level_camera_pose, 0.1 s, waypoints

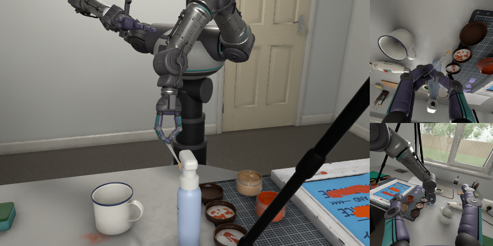R -124 69 888, 50 7 -86, -83 -24 -50, 83, tips 0 -50 96, 8 49 97, -8 49 97. L -38 296 673, -3 94 -34, 97 12 23, 0, tips 0 2 95, 8 -3 96, -8 -1 95. Camera 1219, 0 36 93, 100 0 0
R469517472550507414417476450083t500500500i500500500m500500500 L490574418497594466597512523000t500500500i500500500m500500500

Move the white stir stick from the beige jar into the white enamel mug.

L483573414488593464592524531000t500492496i500507497m500504498
